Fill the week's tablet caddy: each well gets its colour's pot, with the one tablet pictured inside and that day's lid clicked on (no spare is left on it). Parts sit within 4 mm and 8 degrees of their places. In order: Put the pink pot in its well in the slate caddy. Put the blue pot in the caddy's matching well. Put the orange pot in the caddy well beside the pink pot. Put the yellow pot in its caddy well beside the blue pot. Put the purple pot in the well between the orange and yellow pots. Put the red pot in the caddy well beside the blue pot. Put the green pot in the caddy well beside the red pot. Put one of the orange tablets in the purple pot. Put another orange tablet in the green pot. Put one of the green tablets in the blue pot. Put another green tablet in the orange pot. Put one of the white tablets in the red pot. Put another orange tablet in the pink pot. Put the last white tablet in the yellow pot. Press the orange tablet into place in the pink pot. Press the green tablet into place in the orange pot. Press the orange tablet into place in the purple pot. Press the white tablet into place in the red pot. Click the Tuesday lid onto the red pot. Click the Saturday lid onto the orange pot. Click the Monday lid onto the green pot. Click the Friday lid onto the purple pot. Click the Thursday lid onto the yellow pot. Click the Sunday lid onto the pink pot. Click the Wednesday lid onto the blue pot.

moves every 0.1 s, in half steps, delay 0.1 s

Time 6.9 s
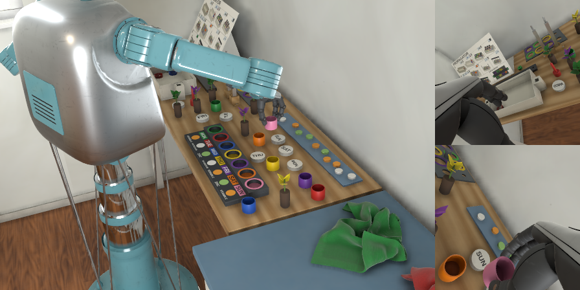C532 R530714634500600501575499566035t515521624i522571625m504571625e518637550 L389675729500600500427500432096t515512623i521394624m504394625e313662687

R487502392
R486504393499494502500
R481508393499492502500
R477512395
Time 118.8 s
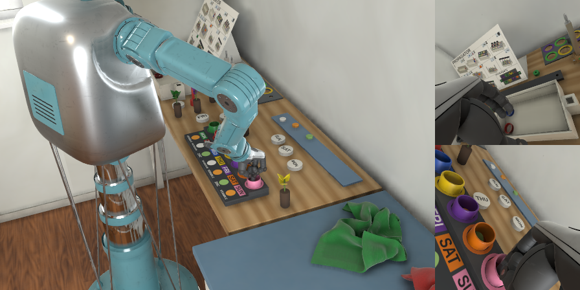C532 R511730580500600500575500566000t521544581i518546624m506544575e503626517 L416683759500600500433500426047t515484625i521422626m504422626e335654714

R495454514500496500500
R491468528500492500500i500502501
R485484548500488500500i500502501
R479496563500486500500
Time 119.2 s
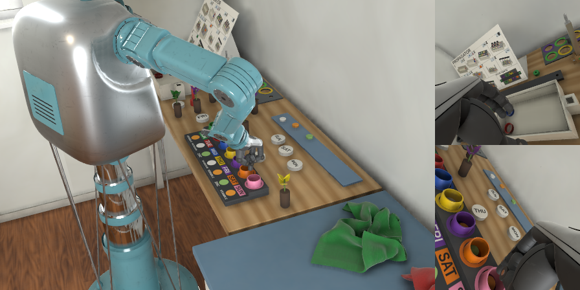C532 R509723585500600500572500570000t521544581i518547624m506544575e502624517 L416683759500600500433500426047t515484625i521422626m504422626e335654714

R479512556500486500500
R486524539500490500500
R494538520e516532530
R498548506500498500500e514528526
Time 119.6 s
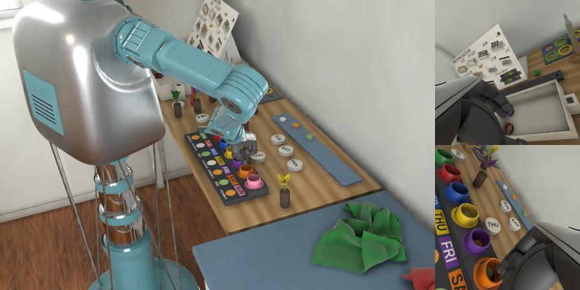C532 R506728594500600500567500575000t521544581i518548625m506544575e506632523 L416683759500600500433500426047t515484625i521422626m504422626e335654714

R500542500
R498530499
R504514498
R508504496
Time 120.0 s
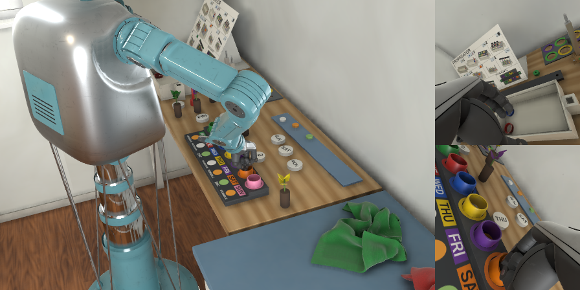C532 R506734594500600500566500575000t521544581i518547624m506544575e507635526 L416683759500600500433500426047t515484625i521422626m504422626e335654714

R508496496
R504482498i499502501
R500462500
R499450502
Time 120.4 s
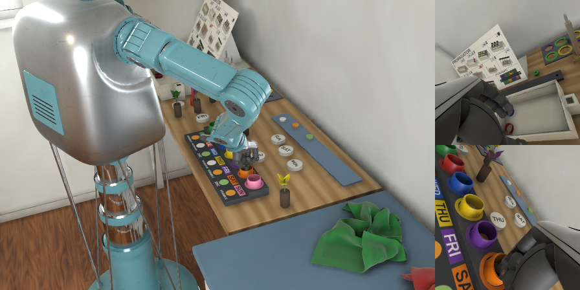C532 R507730594500600500566500575000t521544581i517547624m506543575e506632524 L416683759500600500433500426047t515484625i521422626m504422626e335654714

R495456511
R492470526i500501500
R484486545
R478498557
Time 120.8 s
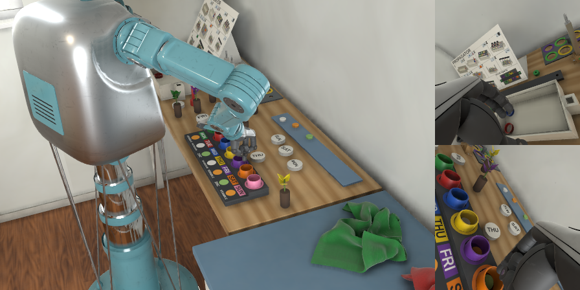C532 R505723599500600500566500575000t521544580i518546624m506543575e507632524 L416683759500600500433500426047t515484625i521422626m504422626e335654714

R481510553
R487516537i500502501
R493514517
hold
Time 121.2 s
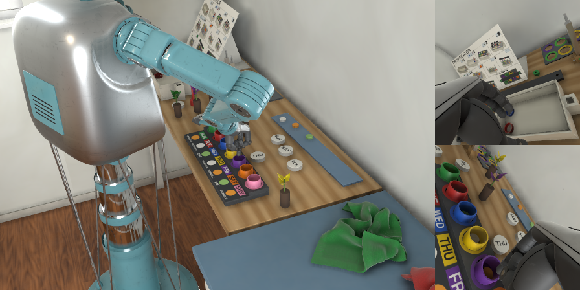C532 R502725607500600500566500575000t521544581i518547624m506543575e510638531 L416683759500600500433500426047t515484625i521422626m504422626e335654714

hold
hold
R500524500e504508512
R500546500
R500544500
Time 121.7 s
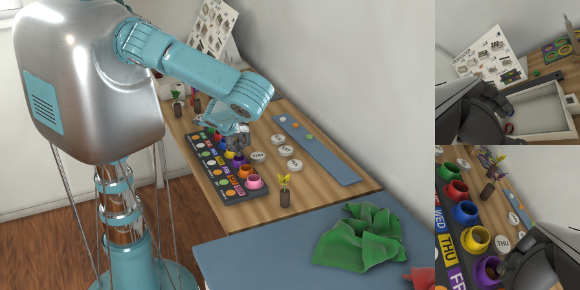C532 R502729607500600500566500575000t521544581i518548625m506544575e510641534 L416683759500600500433500426047t515484625i521422626m504422626e335654714

R500530500
R498514506
R497504512
R498494511i499502501
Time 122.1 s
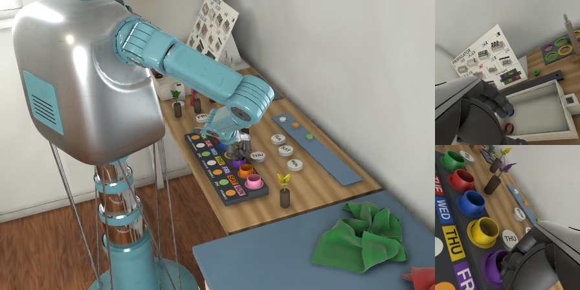C532 R502734608500600500566500575000t521544581i518546624m506543575e510643536 L416683759500600500433500426047t515484625i521422626m504422626e335654714

R499482504i499503501
R502464501
R499450502i500501500
R495448511i500499500
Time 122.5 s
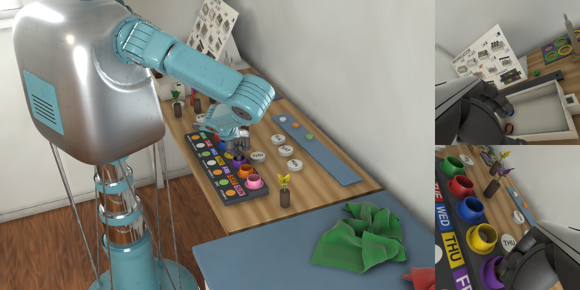C532 R502728609500600500566500575000t521544581i517549625m506544575e510640534 L416683759500600500433500426047t515484625i521422626m504422626e335654714

R492454526
R484464552
R477470574e523522566
R470480586
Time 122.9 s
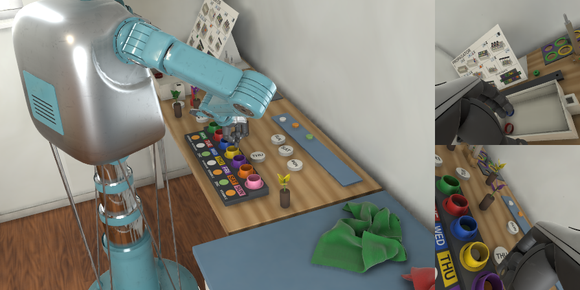C532 R499719617500600500566500575000t521544581i517548625m506543575e513642541 L416683758500600500433500426047t515484625i521422626m504422626e335654714

R469488592
R467498594
R466506593e497538600
R468516590e490534597
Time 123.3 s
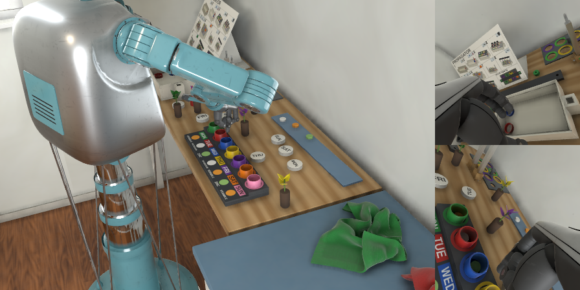C532 R492718637500600500566500575000t521544581i517548625m506543575e515650562 L416683759500600500433500426047t515484625i521422626m504422626e335654714

R471526585e482534587
R478534560e480530561
R486540534
R494548515
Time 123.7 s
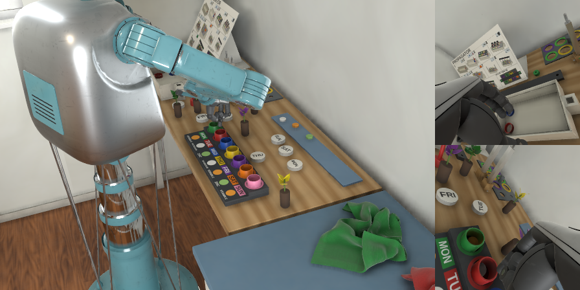C532 R487724652500600499566500575000t521544581i517548625m506543575e511656576 L416683759500600500433500426047t515484625i521422626m504422626e335654714

R498552503
R500542500
R501530498
R505514496
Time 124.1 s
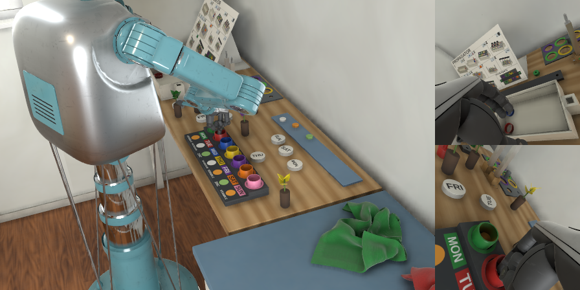C532 R486733654500600500566500575000t521544581i517548625m506543575e508661577 L416683759500600500433500426047t515484625i521422626m504422626e335654714

R507504493
R506496492
R503482495
R500462500e514480500
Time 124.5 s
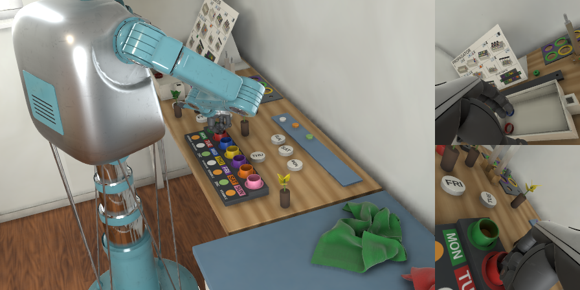C532 R487733652500600500566500575000t521544581i517547624m506543575e508660575 L416683759500600500433500426047t515484625i521422626m504422626e335654714

R501450503e517476504
R495456514e511482512
R491470528
R485482550
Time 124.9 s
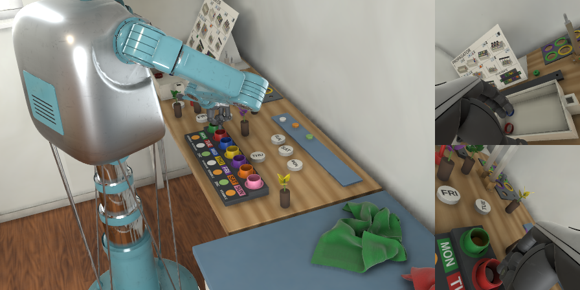C532 R487724654500600500566500575000t521544581i517547624m506543575e511656578 L416683759500600500433500426047t515484625i521422626m504422626e335654714

R480496564
R482510558
R487522540
R493540517e485514519
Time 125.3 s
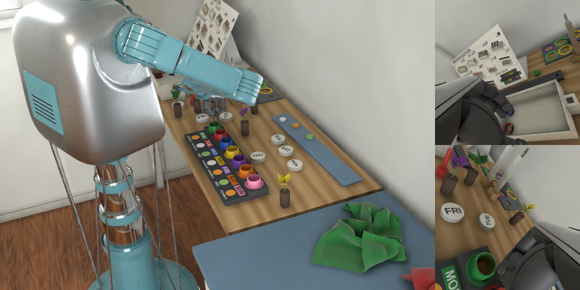C532 R483724666500600500566500575000t521544581i517548624m506543575e506659588 L416683759500600500433500426047t515484625i521422626m504422626e335654714

R497550505
R500542500
R500528500
R497514501
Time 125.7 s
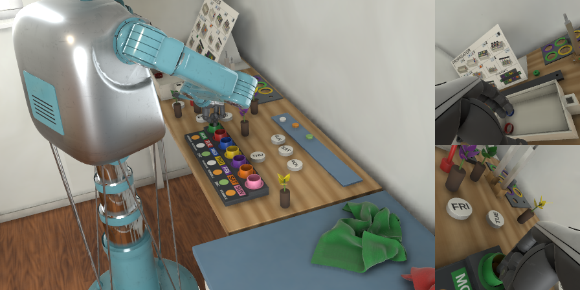C532 R483733668500600500566500575000t521544581i517548624m506543575e503662590 L416683759500600500433500426047t515484625i521422626m504422626e335654714

R494504498
R494496498
R498484499
R500462500
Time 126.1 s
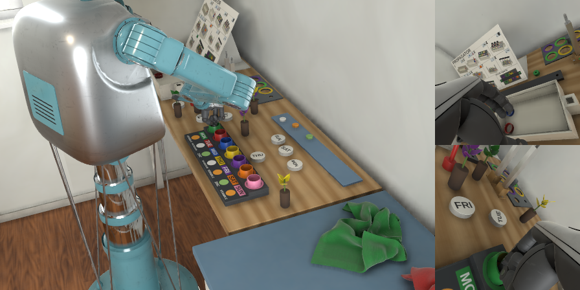C532 R482733668500600500566500575000t521544581i517547624m506543575e503662590 L416683759500600500433500426047t515484625i521422626m504422626e335654714

R500448500
R502440501e521472502
R502438501e521468505
R500424500e522466503
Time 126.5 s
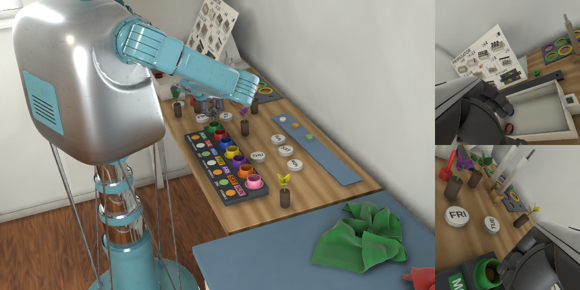C532 R482722668500600500566500575000t521544581i517548624m506543575e507657590 L416683759500600500433500426047t515484625i521422626m504422626e335654714

R500412500e521464505
R500418500e518466505
R500438500e514474505
R500466500
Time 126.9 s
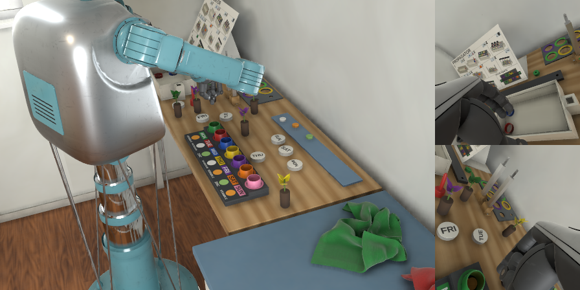C532 R482705668500600500566500575000t521544581i517548624m506543575e511650591 L416683759500600500433500426047t515484625i521422626m504422626e335654714

R500488500
hold
hold
Ri500501500
Rt499500508i499509503m500500504
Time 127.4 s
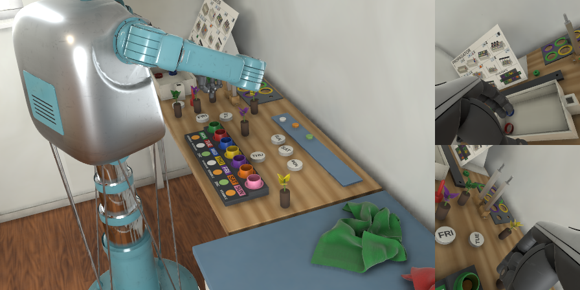C532 R482702668500600500566500575000t521544581i517548624m506543575e511650591 L416683759500600500433500426047t515484625i521422626m504422626e335654714

Rt498492529i499525505m499504521
Rt495467543i501544503m498527543
Rt495449534i503543499m498552545
Rt496454516i502529497m499552529
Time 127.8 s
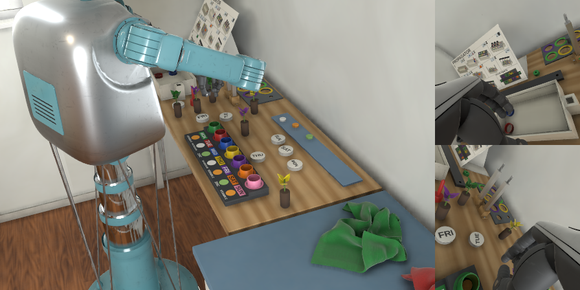C532 R482702668500600500566500575042t517518622i517587628m504565616e511650591 L416683759500600500433500426047t515484625i521422626m504422626e335654714

Rt498470501i504518496m500536509
Ri503510497m500517500
Rm500510499
Rt500501500i501499500m500502500
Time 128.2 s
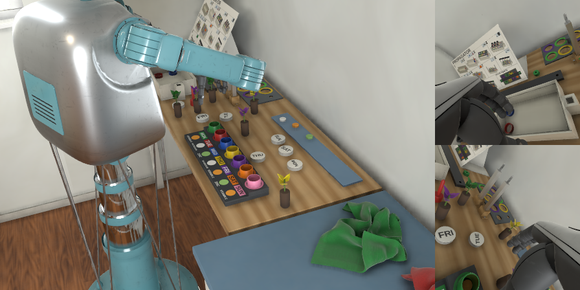C532 R482702668500600500566500575096t515489623i521605624m504603625e511650591 L416683759500600500433500426047t515484625i521422626m504422626e335654714

R506500516500498500500t500509501i500492501m500492500
R514502543500494500500t500515501i500486501m500487500
R523506573500488500500t500514500i500486500m500488500
R526514593502484501500t500511500i500488500m500488500e483488549
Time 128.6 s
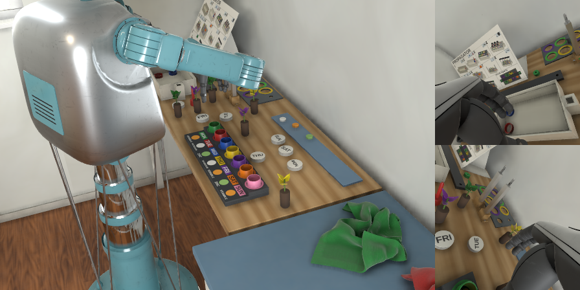C532 R485703676500600499563500578075t515502625i521592625m504593625e510649596 L416683759500600500433500426047t515484625i521422626m504422626e335654714

R529530600502484501500t500505500i500497500m500497500e476492556
R530548595500484500500t501521499i499486500m500490499
R525568580500484500500t500503500i500498500m500497500
R517586560503482499500t501513499i500491500m500495500
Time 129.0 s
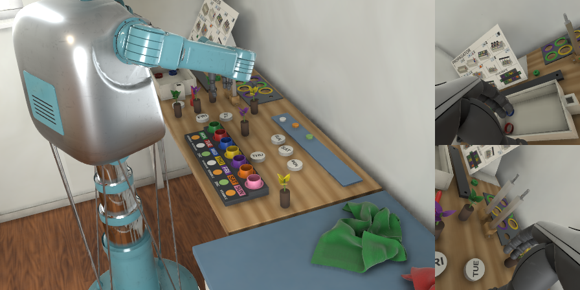C532 R491712696500600499553501585050t516517624i521580625m504583625e503649608 L416683759500600500433500426047t515484625i521422626m504422626e335654714

R511592537503484499500t500492500i500504500m500501501
R506582519503488499500i500503500m500501500
R503554507503492499500t499492500
R499524502
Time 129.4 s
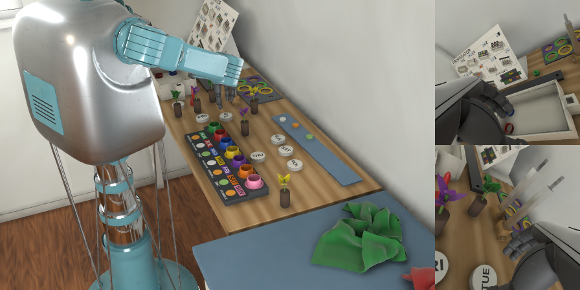C532 R492729701500600500545500589058t515510624i521584625m504584625e495656612 L416683759500600500433500426047t515484625i521422626m504422626e335654714

R500506500
hold
hold
R501514498
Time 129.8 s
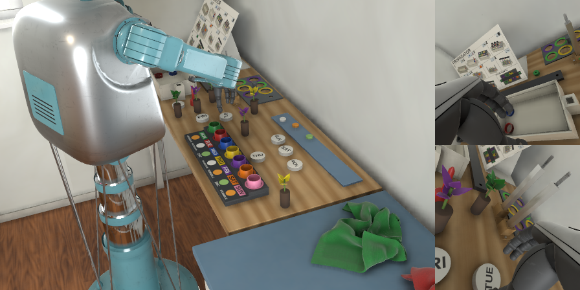C532 R492729701500600500545500589060t515509624i521584625m504584625e495656612 L416683759500600500433500426047t515484625i521422626m504422626e335654714

R501534498e486508507
R498544499
R499540502t500502500
R500532500t500506500i500495500m500495500
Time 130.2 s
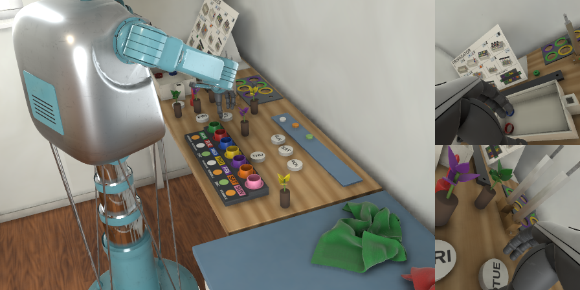C532 R492737701500600500545500589059t515510624i521584625m504584625e491658613 L416683759500600500433500426047t515484625i521422626m504422626e335654714

R500518500
R500508500t500505500i500495500m500495500
Rt500504500i500495500m500495500
Rt500504500i500495500m500495500
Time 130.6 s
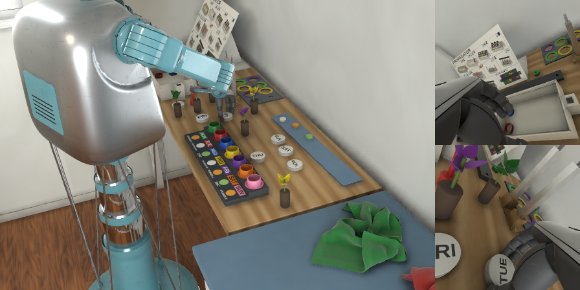C532 R492740701500600500545500589048t515516624i521578626m504579625e489660614 L416683759500600500433500426047t515484625i521422626m504422626e335654714

R500500500i500495500m500495500
Rt500499500i500499500m500501500
Rt500505500i500497500m500499500
R501482498t501511499i500494499m500498499
R501454496500502500500t501515498i500492499m500496499
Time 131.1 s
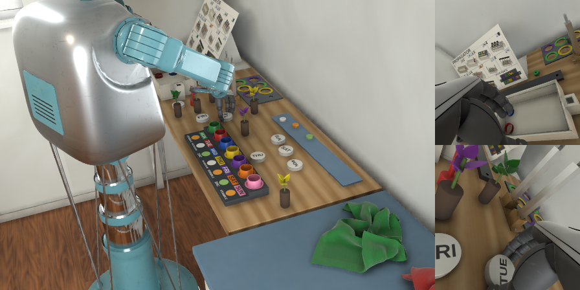C532 R492740701500600500545500589046t515516624i521576626m504577625e490659613 L416683759500600500433500426047t515484625i521422626m504422626e335654714

R499432477500504500500t501513498
R495424453500506500500t501514498i499490498m500494499e564472452
R494430428500506500500
R490444408497506501500
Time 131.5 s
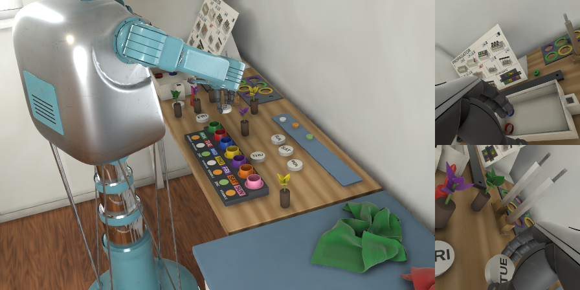C532 R492725694500600501548499588043t515517624i521576625m504576625e502654603 L416683759500600500433500426047t515484625i521422626m504422626e335654714

R489462396497508501500
R489480388499508502500
R487498387499506502500e528502413
R486512389497506501500e519504416
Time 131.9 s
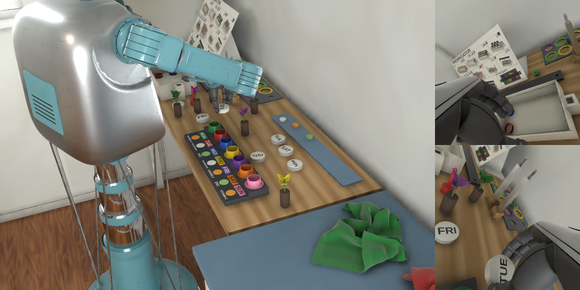C532 R489718672500600501552499585043t515517625i521575625m504575625e511654584 L416683759500600500433500426047t515484625i521422626m504422626e335654714

R488528407498506499500e508510431
R492540437500506500500
R496534466
R497518486
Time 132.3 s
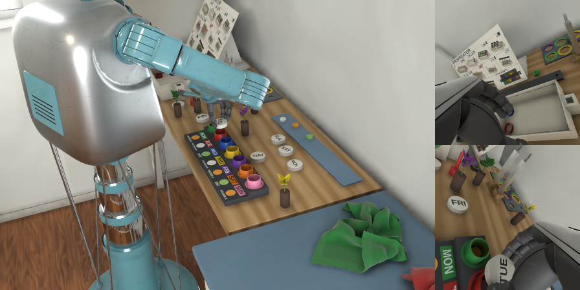C532 R487724655500600501556499583043t515517625i521575625m504575625e511657573 L416683758500600500433500426047t515484625i521422626m504422626e335654714

R499504497497500501500
hold
hold
hold
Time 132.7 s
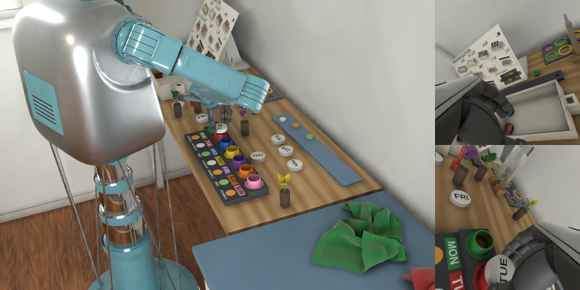C532 R487725654500600500556500583043t515517625i521575625m504575625e511657573 L416683759500600500433500426047t515484625i521422626m504422626e335654714

R500502500
R500506500
R500510500
R500512500
R499512497t500514497m501496499
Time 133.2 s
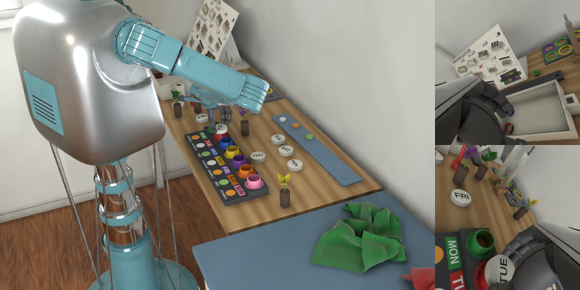C532 R487727654500600500556500583043t515517625i521575625m504575625e510658573 L416683759500600500433500426047t515484625i521422626m504422626e335654714

R499512497
R500510500
hold
hold
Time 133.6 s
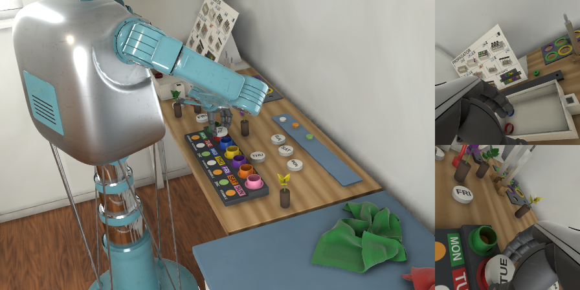C532 R487729654500600500556501583043t515517624i521575625m504575625e510658573 L416683759500600500433500426047t515484625i521422626m504422626e335654714

R500500500
hold
Rt500511498i500494499m500497499
Rt500504500i500498500m500499500
Rt500499500i500501500m500501500
R502498501t500499500i500501500m500501500
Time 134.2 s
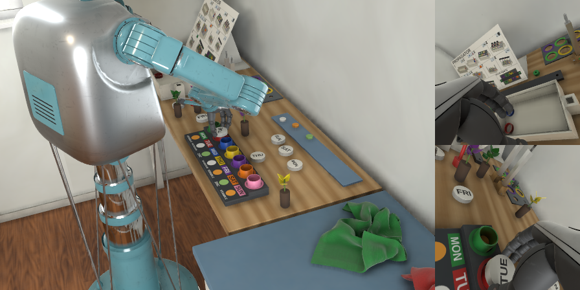C532 R487729654500600500556500583045t514516624i521576625m504576625e510659573 L416683759500600500433500426047t515484625i521422626m504422626e335654714

Rt500498500i500502500m500502500
Rt500498500i500502500m500503500
R500498500t500496500i500504500m500504500
R500488500t500497500i500503500m500503500
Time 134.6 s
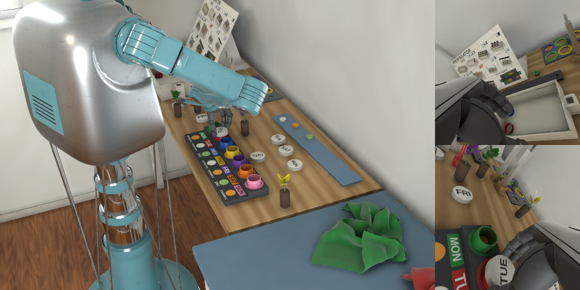C532 R487729654500600500556500583049t514514624i521578625m504579625e510658573 L416683759500600500433500426047t515484625i521422626m504422626e335654714

R498478499t500499500
R495478494i500501500m500501500
R490484483t501501500
R480496469
